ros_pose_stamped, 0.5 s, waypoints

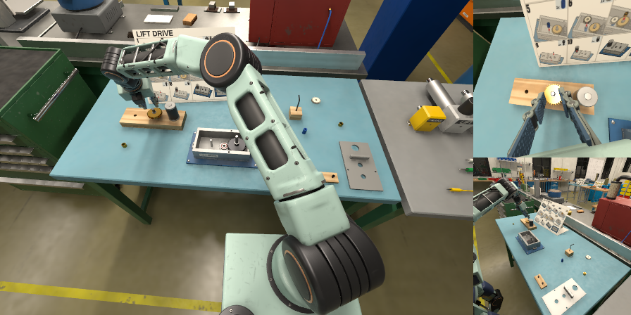R 603 501 118, 45 13 -89, 30 -96 0, 33. Base. Camera -11 137 692, 54 2 -84, 3 -100 0
pose: {position: {x: 0.6026, y: 0.5007, z: 0.1180}, orientation: {x: -0.960, y: -0.146, z: -0.237, w: 0.034}}
gripper: {position: 0.0335}
base: {forward: 0.0000, left: 0.0000, turn_left: 0.000}

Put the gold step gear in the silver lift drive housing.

pose: {position: {x: 0.6055, y: 0.5013, z: 0.0814}, orientation: {x: -0.959, y: -0.144, z: -0.241, w: 0.037}}
base: {forward: 0.0003, left: 0.0000, turn_left: 0.000}
